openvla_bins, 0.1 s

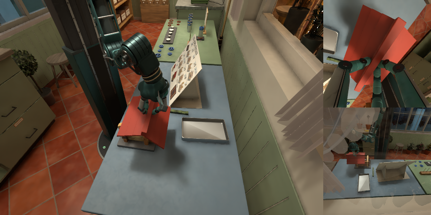R -54 8 601, -24 63 74, -96 -29 -7, 12, tips 0 -26 153, 7 4 152, -8 5 150. Base. Camera 666, -3 -70 -71

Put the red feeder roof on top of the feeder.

116 120 139 127 139 118 0 128 128 128 128 128 128 128 128 128 128 128 128
